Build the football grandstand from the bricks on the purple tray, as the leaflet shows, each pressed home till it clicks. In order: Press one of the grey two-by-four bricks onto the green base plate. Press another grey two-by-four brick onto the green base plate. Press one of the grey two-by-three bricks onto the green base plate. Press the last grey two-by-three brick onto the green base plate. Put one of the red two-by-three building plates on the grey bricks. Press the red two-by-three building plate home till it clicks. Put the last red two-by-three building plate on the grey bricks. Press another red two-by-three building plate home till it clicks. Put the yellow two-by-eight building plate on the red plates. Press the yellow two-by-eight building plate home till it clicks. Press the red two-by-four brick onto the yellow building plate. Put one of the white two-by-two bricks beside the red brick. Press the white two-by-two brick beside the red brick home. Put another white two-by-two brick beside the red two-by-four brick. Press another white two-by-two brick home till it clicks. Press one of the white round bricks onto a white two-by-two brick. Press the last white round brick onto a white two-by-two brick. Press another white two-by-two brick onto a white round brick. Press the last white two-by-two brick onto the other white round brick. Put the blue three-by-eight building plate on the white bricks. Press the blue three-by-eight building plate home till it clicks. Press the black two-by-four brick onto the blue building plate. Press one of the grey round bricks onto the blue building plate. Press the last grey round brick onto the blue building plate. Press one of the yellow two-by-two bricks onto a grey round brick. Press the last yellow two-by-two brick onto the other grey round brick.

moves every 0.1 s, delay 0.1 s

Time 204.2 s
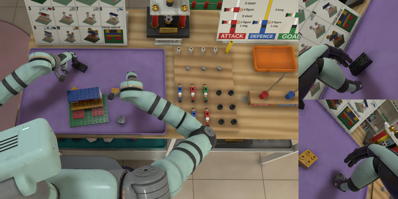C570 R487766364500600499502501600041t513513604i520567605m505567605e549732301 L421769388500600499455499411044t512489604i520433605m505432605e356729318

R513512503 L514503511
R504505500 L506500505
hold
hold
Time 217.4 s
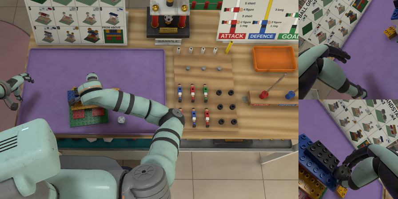C570 R452755358501600500485500599025t512520604i520557605m505558605e524733317 L384755356500600501469501405072t513503605i520419606m506419605e325730283

hold
hold
R502498499
hold
R502499498
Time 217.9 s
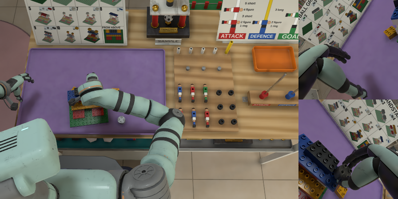C570 R452755358501600500485500599025t512520604i520557605m505558605e525733317 L384756356500600501469501405072t513503605i520419606m506419605e325730283

hold
R501498499
hold
R500499499500501500500
R498499498500502499500
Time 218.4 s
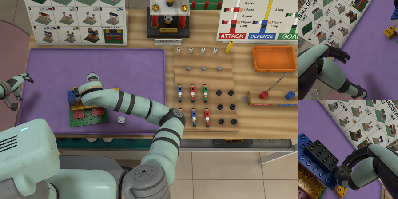C570 R452755358501600500485500599025t512520604i520557605m505558605e525733317 L384755356500600501469501405072t513503605i520419606m506419605e325730283

R497499498501502499500
R497500499
R499500499
R501501498
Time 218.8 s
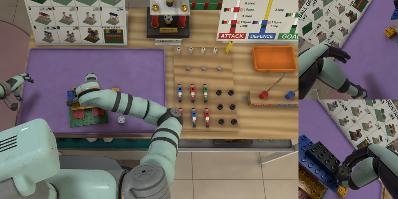C570 R451755358502600500487500599025t512520604i520557605m505558605e523734317 L384756356500600501469501405072t513503605i520419606m506419605e325730283

R501502498500501500500
R501501499
R500501499
hold
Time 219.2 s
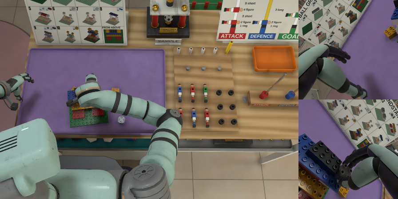C570 R451756358502600500488500599025t512520604i520557605m505558605e523734317 L384755356500600501469501405072t513503605i520419606m506419605e325730283

R501500499
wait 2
R501502499t503526491i499488496m500487495
R501504499t504531488i498485495m500484493
R501505499t504532487i498484495
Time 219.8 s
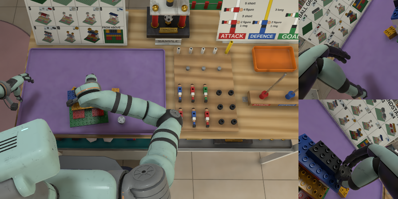C570 R451757358502600500488500599025t512520604i520557605m505558605e523734316 L384755356500600501469501405072t513503605i520419606m506419605e325730283

R501506499
hold
R500504499
hold
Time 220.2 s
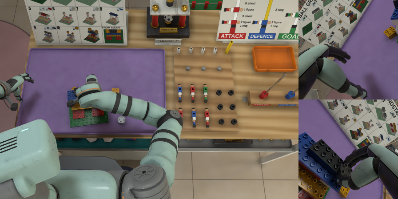C570 R451758358502600501488499599024t512521604i520556605m506557605e523734316 L384755356500600501469501405072t513503605i520419606m506419605e325730283

hold
R501501499
R501498499t503525492i498488497m499487496
R500497500t501509498i499496499m500495499
Rt500499500i500501500m500501500
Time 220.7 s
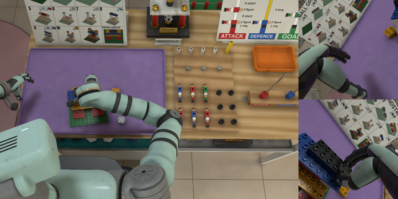C570 R451757358502600500488500599024t513520604i520557605m506558605e523734316 L384756356500600501469501405072t513503605i520419606m506419605e325730283

R501498498t500499500
R501497498t500499500i500502500m500502500
Rt500498500i500502500m500502500
Rt500494500i500506500m500505500
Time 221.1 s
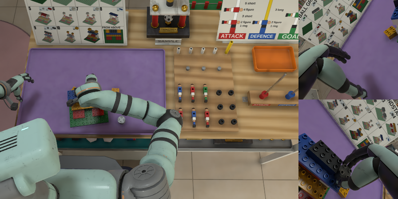C570 R451757358502600500488500599029t512518605i520559605m506560605e523734316 L384755356500600501469501405072t513503605i520419606m506419605e325730283

R501496499i500506500m500506500
R501494499t500496500i500504500m499504500
R501490499t500499500
R501486499
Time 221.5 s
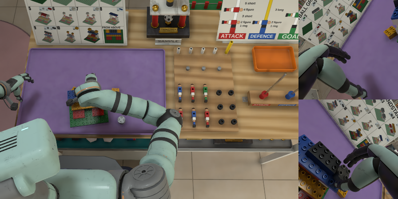C570 R451755358502600500488500599040t512513605i520565605m506565605e522734317 L384755356500600501469501405072t513503605i520419606m506419605e325730283

R501489499
Rt501501500
hold
hold
R503493497500499500500t500498500i500503500m500502500
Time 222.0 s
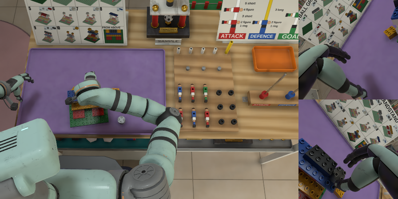C570 R451752358502600500488500599039t513513605i520565605m505565605e522733318 L384755356500600501469501405072t513503605i520419606m506419605e325730283

R506487494500497500500
R514489486500493500500
R523496478500488500500
R529506472500484501500
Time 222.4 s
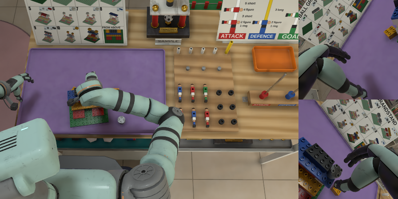C570 R454749355502600500482500598043t513512604i520567605m505567606e526732317 L383756356500600501469501405072t513503605i520419606m506419605e325730283

R532516469500482501500
R533523468500481500500
R532529469499482500500
R527533473499485500500
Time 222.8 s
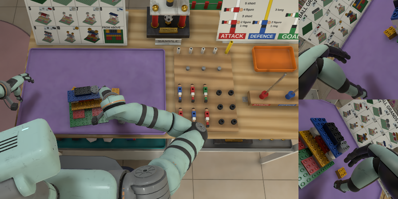C570 R465754344501600501460499592043t513512604i520567605m505567606e546734302 L384755356500600501469501405072t513503605i520419606m506419605e325730283

R522534479499487500500
R514527487499492501500
R506518494500497501500
R502509497500499500500
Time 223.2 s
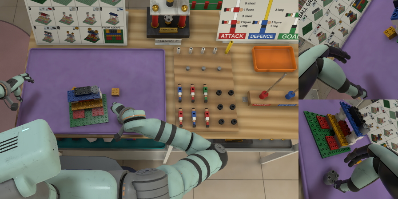C570 R476770333500600500441500580043t513511604i520567605m505567606e558734285 L384755356500600501469501405072t513503605i520419606m506419605e325730283

hold
hold
hold
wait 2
R499499500
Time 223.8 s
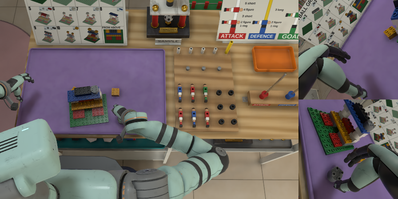C570 R477772332500600500440500580043t513511604i520567605m505567606e559735284 L384755356500600501469501405072t513503605i520419606m506419605e325730283

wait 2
R500498499
hold
R500500499
R500506499500499500500
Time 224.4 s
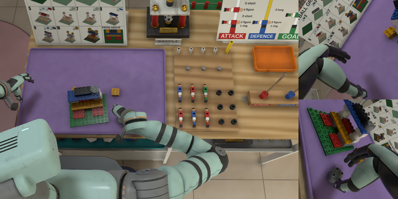C570 R476772332500600500440500580043t513511604i520567605m505567606e558735284 L384755356500600501469501405072t513503605i520419606m506419605e325730283

R500511500500498500500
R500513500
R500512499501499500500t500503500i500497500m500497500
R500508498t500506500i500495500m500495500
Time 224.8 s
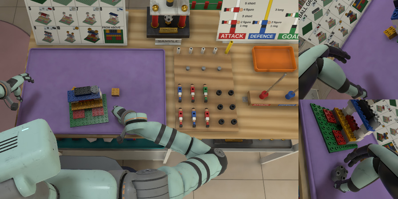C570 R476777333500600500438500579043t513511604i520567605m505567606e558736283 L384755356500600501469501405072t513503605i520419606m506419605e325730283

R500503499500500500500i500495500m500495500
Rt500505500i500495500m500495500
R500500499t500504500i500495500m500495500
Rt500504500i500495500m500495500
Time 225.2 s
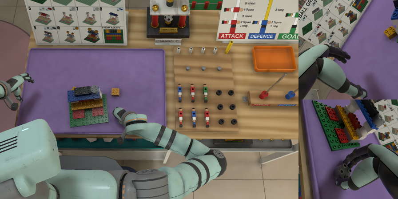C570 R476779332500600500438500578033t513517605i520562605m505562605e558737282 L384755356500600501469501405072t513503605i520419606m506419605e325730283

Rt500504500i500495500m500494500
Rt500500499i500499500m500499500
Rt500507498i499498499m500497498
Rt501514496i499495498m500494497
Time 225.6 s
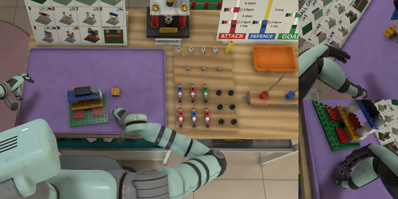C570 R476780332500600500438500578028t513518605i520558605m505559606e557737282 L384755356500600501469501405072t513503605i520419606m506419605e325730283

Rt502519495i499492498m500492497
R500497499m500492497
R500492499t501516496
R499485500m500491497
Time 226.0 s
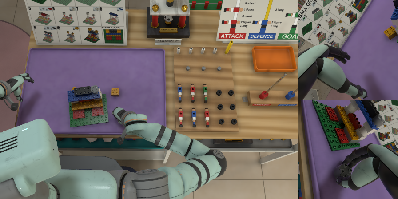C570 R476779332500600500438500579025t513520604i520558605m505558605e557737282 L384755356500600501469501405072t513503605i520419606m506419605e325730283

R492474503500503500500
R483465507500506500500
R473463511500508500500
R466465513501509500500
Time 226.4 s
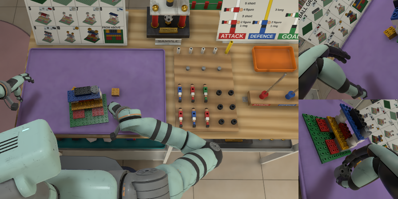C570 R472769334500600500442500581025t513520604i520558605m505558605e554737288 L384755356500600501469501405072t513503605i520419606m506419605e325730283

R462468515501511500500
R461471516500512500500
R460473516501512500500
R459476516501512500500
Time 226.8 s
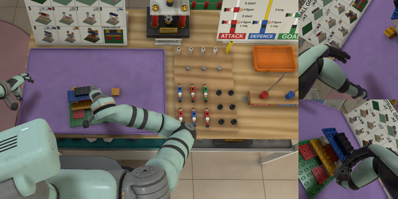C570 R454754342500600501458499591025t513520604i520558605m505558605e534739306 L384756356500600501469501405072t513503605i520419606m506419605e325730283

R457479517501513500500
R457484517501513500500
R460493515501512500500e455486515
R465502513502510500500e468481515
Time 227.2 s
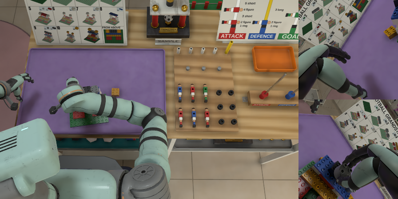C570 R434746351501600501477499597025t513520604i520558605m505558605e509735318 L383756356500600501469501405072t513503605i520419606m506419605e325730283

R479512509502507501500e484488508
R492520504e497500500
R499518501500501501500e503504498
R502512499
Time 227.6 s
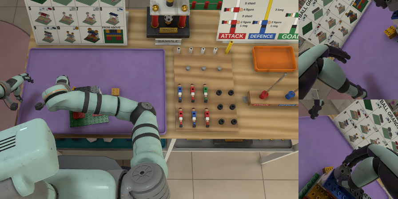C570 R425753354501600502485498599025t513520604i520558605m505558605e500731322 L383756356500600501469501405072t513503605i520419606m506419605e325730283

R502505499
hold
R501499499
hold
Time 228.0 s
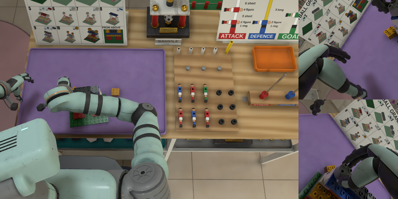C570 R426755354501600502485498599025t513520604i520558605m505558605e501732321 L384755356500600501469501405072t513503605i520419606m506419605e325730283

hold
hold
hold
R502498499
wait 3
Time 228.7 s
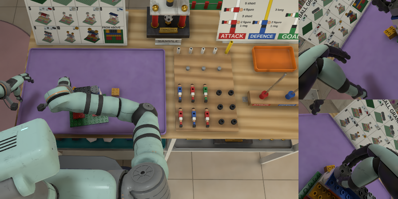C570 R426755354501600502485498599025t513520604i520558605m505558605e501732321 L384756356500600501469501405072t513503605i520419606m506419605e325730283

R502499499
R504500499500499501500
R504500499500499502500
R503500499
R502501499
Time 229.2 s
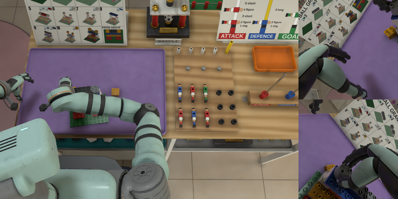C570 R427756354499600502485498599025t513520604i520558605m505558605e503732321 L384756356500600501469501405072t513503605i520419606m506419605e325730283

R501501499
R501501499
R501502499
hold
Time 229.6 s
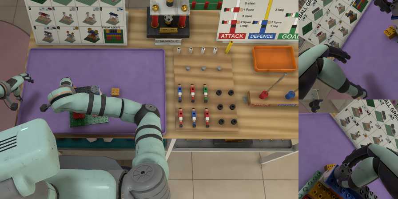C570 R427757354499600502485498599025t513520604i520558605m505558605e503732321 L384755356500600501469501405072t513503605i520419606m506419605e325730283

hold
hold
R501503499t502525492i498488497m499488496
R501504499t503530488i498485495m499485494
R501505499t503531488i498485495m499484494
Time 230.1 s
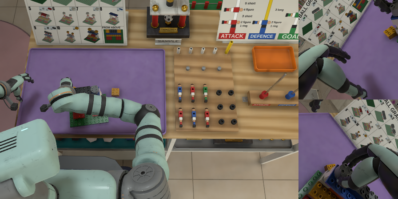C570 R427757354499600502485497599024t513521604i520557605m505558605e503733321 L384755356500600501469501405072t513503605i520419606m506419605e325730283

R501506499
R501505499i498485495
hold
hold
R501501499
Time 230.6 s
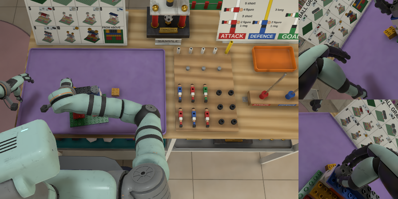C570 R427758354499600502485497599024t513521604i521557605m504558605e503733320 L384755356500600501469501405072t513503605i520419606m506419605e325730283

R501498499500500500500t502524492i498489497m500488496
R501498499t501508498i499496499m500496499
Rt500499500i500501500m500501500
R501498498t500499500i500501500m500501500
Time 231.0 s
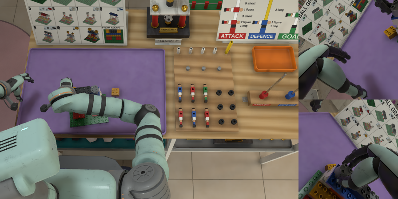C570 R427758354499600502485498599024t513521604i521557605m504558605e503733320 L383756356500600501469501405072t513503605i520419606m506419605e325730283

Rt500499500i500502500m500502500
R501498499t500498500i500502500m500502500
R501497499t500494500i500505500m500505500
R501496499t500494500i500506500m501506500
R500494499t500496500i499504500m501503500
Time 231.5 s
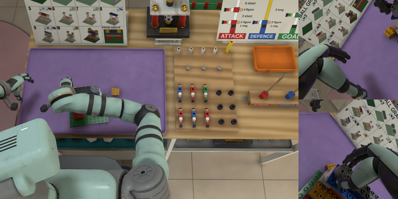C570 R427757354499600502485498599032t513517604i521561605m504562605e503733320 L384755356500600501469501405072t513503605i520419606m506419605e325730283

R501489499
R501486499
R501490499
hold
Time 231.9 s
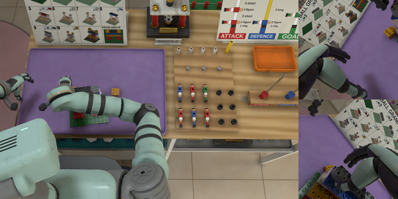C570 R427753354499600502485497599039t513513604i520565605m505565605e502732321 L384755356500600501469501405072t513503605i520419606m506419605e325730283

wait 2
Li499499500
Lt500502500i498497500m499511498
Lt500504499i495495499m498534485
Lt500506499i494494499m499541469
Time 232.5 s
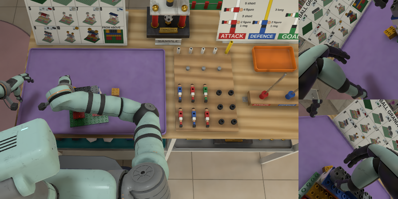C570 R427753354499600502485498599039t513513604i520565605m505565605e502732321 L384755356500600501469501405071t513504604i519417605m505425604e325730283

Lt500506499i495495499m501531461
Li497497499
hold
Lm500501495
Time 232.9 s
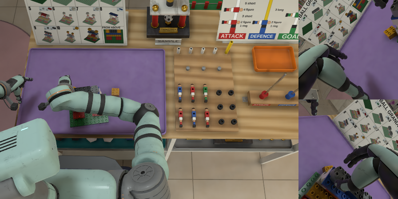C570 R427753354499600502485498599039t513513604i520565605m505565605e502732321 L384755356500600501469501405061t513511603i513412604m505463565e325730283

hold
R501495499t500498500i500503500m500503500 L503499499499501501500t500495501i499505501
R502488499e501491506 L505500500499503501500
R510481501500501500500i500502500e507486509 L510502501498506501500t500494501i500505501e506504508
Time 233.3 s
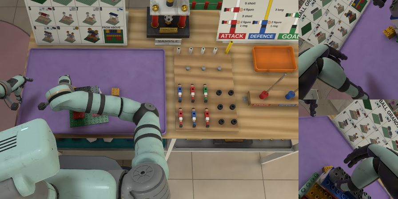C570 R427752354499600502485497599040t513513604i520565605m505565605e502732321 L384756356500600500469500405059t513510603i513414605m505464562e325730284

R523475504500503500500e514489507 L517504501496510501500t500495501e509504514
R535481507500505500500 L522505502495513502500t500491502i500504501m500500498e511502519
R545494510499506500500 L524507502494515503500t500499500i500497499m500499500e513502522
R550507510499507499500 L525507502494516504500t500494501i500499500m500500499
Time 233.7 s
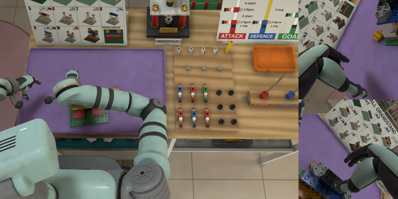C570 R438744357499600502490497599044t513511604i520567605m505568605e509728324 L391759357496600494453493412045t513501605i513423607m505464561e329731290

R549516510499507499500 L525507502495515504500t500489501i500507501m500500498
R545525510499506499500 L525507502495515503500t500483501i500513501
R540532509500506499500 L525507502495516504500m500500497
R533536506500505500500 L525507502496515504500t500511498i500488497m500500503
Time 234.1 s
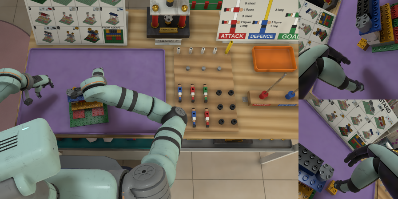C570 R457751361500600501499499600044t513511604i520567605m505568605e526731318 L401762358489599487436483425033t513492606i513429608m505463560e336731300

R525540504500503500500 L525507502496515504500t500512499i500486498m500500503
R516535503500502500500 L524507501496515505500t500504500i500495500m500500501
R508525501 L522507501497514505500t500508499i500496499m500500501
R502513499 L518505501498511503500t500506499i500497499
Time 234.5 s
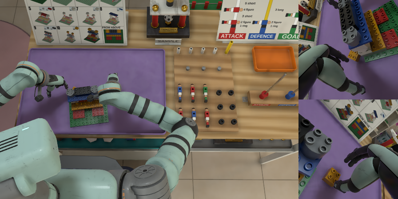C570 R469770364500600500504500600044t512511604i520567605m505568605e535735309 L413767359477596484421472446040t513496606i513422607m505463561e346731310

R500504498 L511503500499507502500
L506500499499504501500i500494498
L502499499
hold
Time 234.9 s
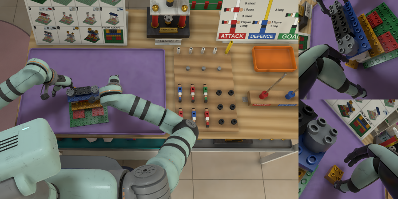C570 R469772364500600500504500600044t513511604i520567605m505568605e536737308 L417768360473595485417469455047t513502605i513421607m505464562e351731314

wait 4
R499498499
hold
hold
hold
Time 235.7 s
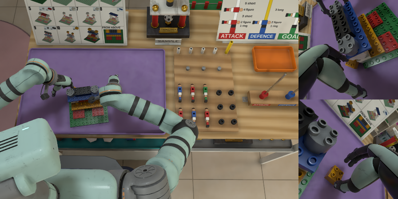C570 R469772364500600500504500600044t513511604i520567605m505568605e536737308 L417768360473595485417469454048t513503605i513420606m505464562e351731314

L500502499
L499506499501499500500
L499508499e504508495
L500509499
